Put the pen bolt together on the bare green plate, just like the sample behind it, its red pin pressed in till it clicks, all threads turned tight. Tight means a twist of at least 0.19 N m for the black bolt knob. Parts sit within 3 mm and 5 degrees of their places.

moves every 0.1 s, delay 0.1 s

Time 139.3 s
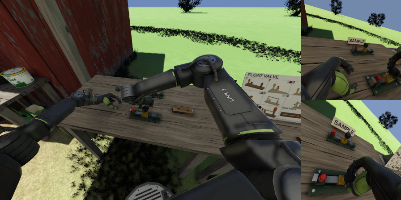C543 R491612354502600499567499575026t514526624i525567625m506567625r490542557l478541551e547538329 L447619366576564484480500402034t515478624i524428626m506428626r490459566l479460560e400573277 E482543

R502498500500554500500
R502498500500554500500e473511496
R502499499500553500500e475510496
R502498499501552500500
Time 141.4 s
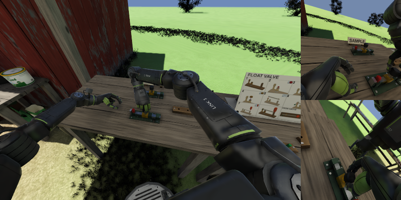C543 R492613353498600499537499407025t512526624i524566626m506568625r490543556l478542551e534552328 L447619366576564484480500402034t515478624i524428626m506428626r490459566l479460560e400573276 E482543

hold
hold
Rt511521494i498490497m500490496
Rt504507499i499496499m500496499
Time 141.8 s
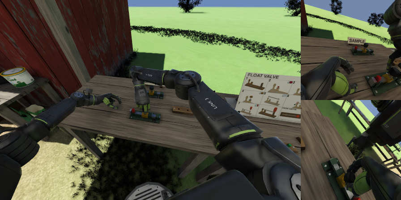C543 R492613354498600499531500405026t512526624i524566625m506568625r490543556l478542551e535552328 L447619366576564484480500402034t515478624i524428626m506428626r490459566l479460560e400573276 E482543

Rt500499500i500501500m500501500
Rt500497500i500503500m500503500
Rt500495500i500505500m500505500
R501498498500501500500t502489500i499511500m500511500r500498504l500498503
Rt503492500m500508500r500499503l500499503
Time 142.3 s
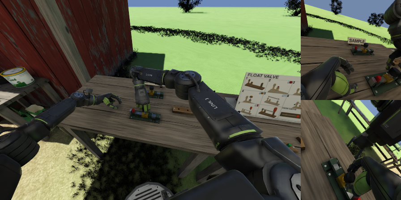C543 R492612354498600499530500405038t512520624i524572626m506574626r490543556l478542551e535552328 L447619366576564484480500402034t515478624i524428626m506428626r490459566l479460560e400573277 E482543

Rt503496500i500505500m500503500r500498507l501498506
Rr500500504l501499503
Ri500499500r500499503
Rr500500502l500500502
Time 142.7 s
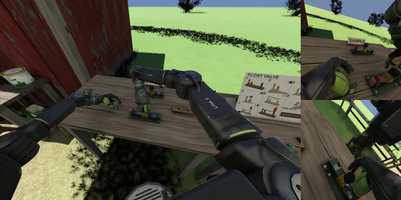C543 R492612353498600499530499404046t515516624i524577626m506577626r490541563l478540557e535552328 L447619366576564484480500402034t515478624i524428626m506428626r490459566l479460560e400573277 E482543

hold
R501498499r500500502 L500497499
R501488499r500500502l500500502e497492499 L496490499e502500502
R501477498501500500500 L491481500e498492502
R502471496504500502500r500499501 L485473501
R504472493507500504500l501499501 L481467502
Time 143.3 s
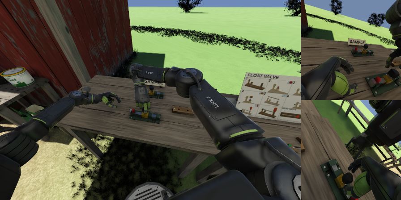C543 R492606353497600500530501405046t515516624i524577626m506577626r490541565l478540559e538546328 L444614367576564484480500402034t515478624i524428626m506428626r490459566l479460560e398570276 E482543

R507473491513500508500 L484469502
R508477488518500510500 L490479501
R509479486520500512500 L496489499
R509479484521500513500
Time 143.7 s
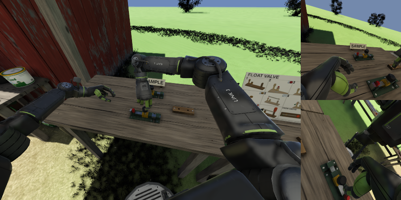C543 R493597351488598518529521406046t515516624i524577626m506577626r490540566l479539560e552538328 L438604368576564484480500402034t515478624i524428626m506428626r490459566l479460560e398566277 E482543

R509480484521500513500e545481488
R508481485520500512500
R506485488515499509500
R504489491510499506500
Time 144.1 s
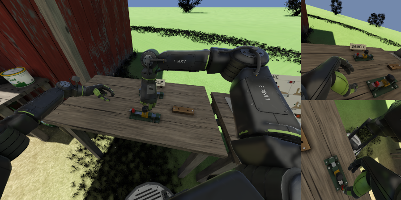C543 R496587346469581549521556420046t515516624i524577626m506577626r490540566l479539560e575529323 L437603368576564484480500402034t515478624i524428626m506428626r490459566l479460560e397565277 E482543

R502494495505500503500
R501498498502500501500
hold
R500499499
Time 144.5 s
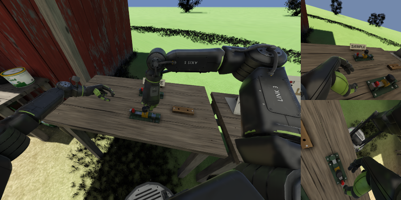C543 R497585344465576555518563424046t515516624i524577626m506577626r490540566l479539560e578529321 L437603368576564484480500402034t515478624i524428626m506428626r490459566l479460560e398565277 E482543

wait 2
R500500499
L502498499
hold
R500499499 L501499498
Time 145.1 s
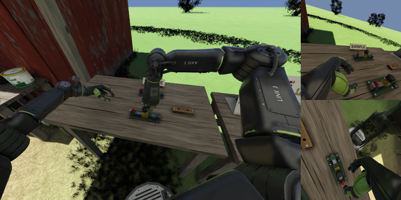C543 R497585344465576554519563424046t515516624i524577626m506577626r490540566l479539560e578529321 L438603368576564484480500402034t515478624i524428626m506428626r490459566l479460560e398565277 E482543

L500499498
hold
hold
hold
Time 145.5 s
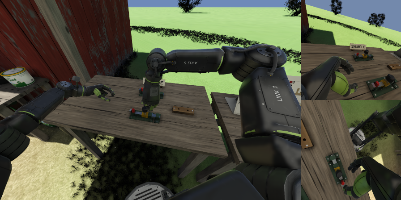C543 R497585344465576554519563424046t515516624i524577626m506577626r490540566l479539560e577529321 L438603368576564484480500402034t515478624i524428626m506428626r490459566l479460560e398565277 E482543

hold
hold
hold
hold
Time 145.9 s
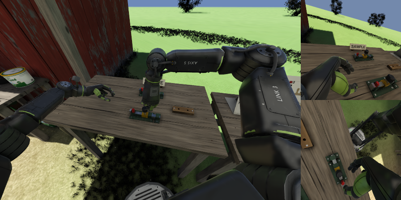C543 R497585344465576554519563424046t515516624i524577626m506577626r490540566l479539560e577529321 L438603368576564484480500402034t515478624i524428626m506428626r490459566l479460560e398565277 E482543

done
